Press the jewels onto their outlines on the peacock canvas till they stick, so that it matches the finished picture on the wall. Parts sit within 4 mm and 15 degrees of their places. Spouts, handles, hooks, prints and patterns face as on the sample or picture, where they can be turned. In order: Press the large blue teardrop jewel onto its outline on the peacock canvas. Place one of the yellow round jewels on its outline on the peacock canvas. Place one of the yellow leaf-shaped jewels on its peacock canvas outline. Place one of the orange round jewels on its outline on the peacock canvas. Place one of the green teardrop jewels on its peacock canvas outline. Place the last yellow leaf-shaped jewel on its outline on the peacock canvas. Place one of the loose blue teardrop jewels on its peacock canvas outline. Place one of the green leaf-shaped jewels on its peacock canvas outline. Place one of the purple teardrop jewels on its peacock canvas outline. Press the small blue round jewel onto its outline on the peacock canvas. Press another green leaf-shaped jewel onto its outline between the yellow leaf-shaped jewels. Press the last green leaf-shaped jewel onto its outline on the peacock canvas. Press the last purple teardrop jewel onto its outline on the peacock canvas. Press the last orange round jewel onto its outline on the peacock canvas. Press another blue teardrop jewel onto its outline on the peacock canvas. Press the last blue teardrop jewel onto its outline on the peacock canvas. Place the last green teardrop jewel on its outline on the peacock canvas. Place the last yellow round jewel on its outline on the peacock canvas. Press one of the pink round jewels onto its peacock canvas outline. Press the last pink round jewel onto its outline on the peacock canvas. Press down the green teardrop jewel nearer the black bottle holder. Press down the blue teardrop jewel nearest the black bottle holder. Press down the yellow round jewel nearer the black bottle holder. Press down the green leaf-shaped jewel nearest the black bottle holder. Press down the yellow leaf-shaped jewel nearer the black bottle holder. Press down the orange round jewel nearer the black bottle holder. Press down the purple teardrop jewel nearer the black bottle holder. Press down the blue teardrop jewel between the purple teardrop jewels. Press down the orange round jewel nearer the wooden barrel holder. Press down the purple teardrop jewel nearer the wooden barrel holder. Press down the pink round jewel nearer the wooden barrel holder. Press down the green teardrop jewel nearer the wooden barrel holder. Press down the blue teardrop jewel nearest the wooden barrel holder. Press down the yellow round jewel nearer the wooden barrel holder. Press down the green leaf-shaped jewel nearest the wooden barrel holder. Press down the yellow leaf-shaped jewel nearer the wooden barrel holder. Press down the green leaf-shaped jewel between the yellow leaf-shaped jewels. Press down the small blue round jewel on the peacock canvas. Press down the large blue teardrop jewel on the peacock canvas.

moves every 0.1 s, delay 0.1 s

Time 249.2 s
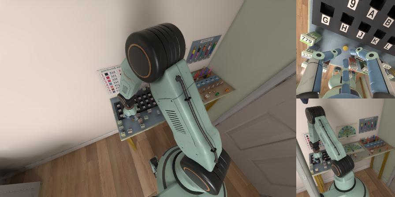C554 R470672332500600500596500528025t500480646i518510646m483510646e502533305

R501526499500502500500t500502499i498498499m502499499
R500521500t500499501i501500501m499501501
R500512500i501501501
R500505500
R500503500
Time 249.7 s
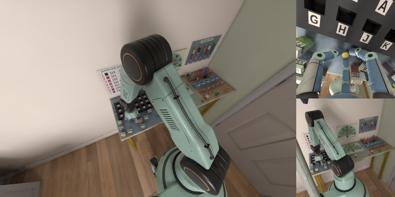C554 R470682332500600500597500525023t500480647i517510646m483510646e498539309

Ri501500500
Rm499500500
Rt500499500
hold
Rt500504500i497498500m503498500
hold
R500501500
Rt500504500i497498500m503498500
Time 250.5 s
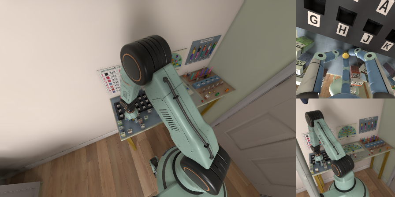C554 R470682332500600500597500525017t500483647i514508646m486509646e498539309

Rt500503499i497498499m502498499
Rm502498499
Rt500503499i497498499m503498499
hold
R501502500m503499499
hold
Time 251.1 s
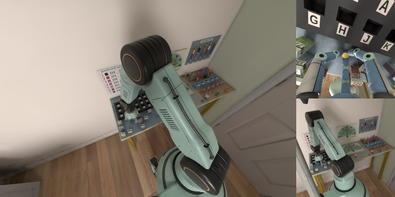C554 R470682332499600500597501525015t500484647i513507646m486508646e498539309

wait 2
R501501500
R501499500
R501498500
R500497500
R500497500
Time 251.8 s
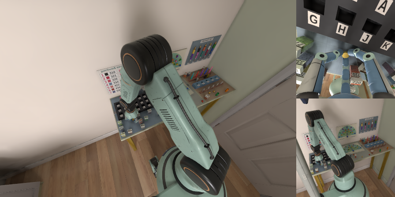C554 R470681332500600500597500525015t500484647i513507647m487508646e499539309

R500498500
R500499500
hold
hold
R500493500
R500485500
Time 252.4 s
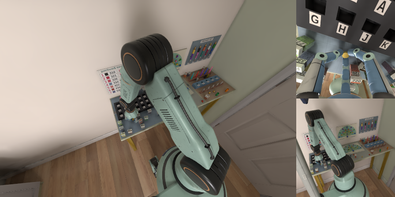C554 R470679332500600500597500525015t500484647i513507647m487508646e500537308

R503475500
R508470502
R519474508500501500500
R532481514500502500500
R545491519500503500500
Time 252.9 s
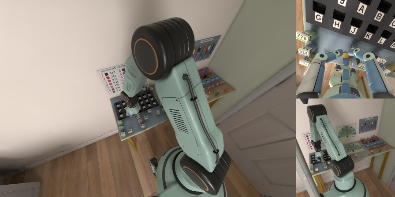C554 R479666335499600500597501524015t500484647i513507647m487508646e510528304

R553498523500504499500
R556500524500504499500
R558500525500503499500
R558500525500503499500
R558501525500504500500
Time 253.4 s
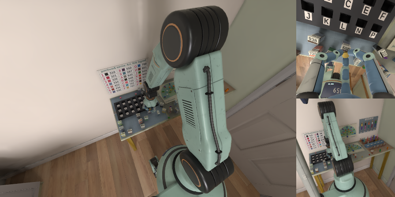C554 R509665349500600500599500517015t500484647i513507647m487508646e525526310

R556500524500504500500
R558500524500503499500
R558500525501503499500
R558500525501504499500
R557501524500504499500
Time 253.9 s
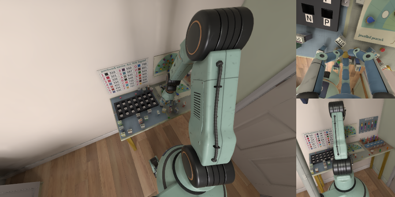C554 R541665363499600500599501510015t500484647i513507647m487508646e541528317

R557500525500503499500
R557500525500503499500i496499498
R556500524500503499500
R554501523501504499500
R549504522501503499500
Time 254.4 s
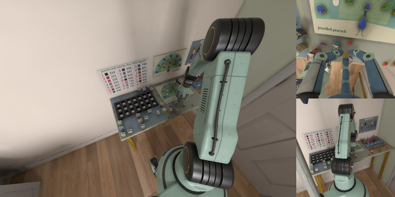C554 R572666377499600500600501504015t500485647i513508646m486508646e556534324

R540514518500502499500
R529525512500502499500
R516530507
R507530504
R502523501
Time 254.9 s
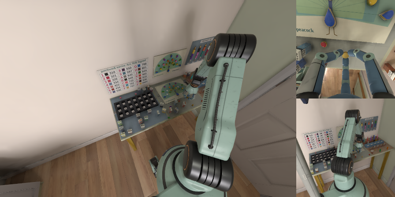C554 R586678383500600499600500501015t500485647i513508646m486508646e565547333

R500514501
R500506500
hold
hold
Ri498498499
Rt500502499
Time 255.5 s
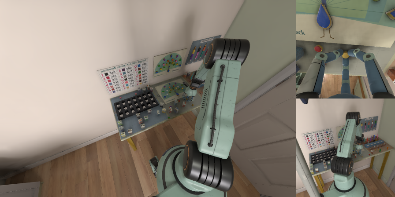C554 R586682383500600500600500501015t500485647i513508646m486508646e566549334

Rt500501500i499500500m501500500
Rt500499500i501501500m499501500
Rt500496500i503502500m497502500
Rt500495500i503502500m496502500
hold
